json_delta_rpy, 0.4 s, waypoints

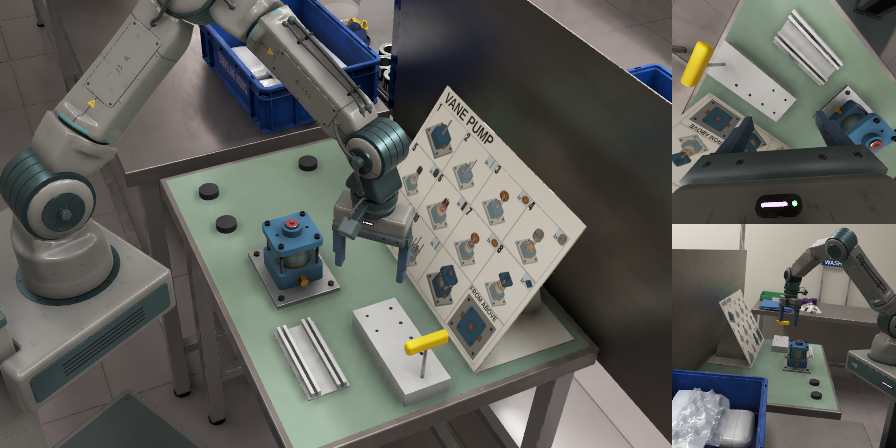R 336 -409 156, 1 0 -100, -31 95 0, 90. Base. Camera -439 -954 1047, 60 47 -65, 63 -78 1

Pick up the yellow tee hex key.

{"arm": {"position": {"x": -27.4, "y": -93.9, "z": -1.8}, "rotation": {"roll": -0.1, "pitch": 0.0, "yaw": 31.0}}}
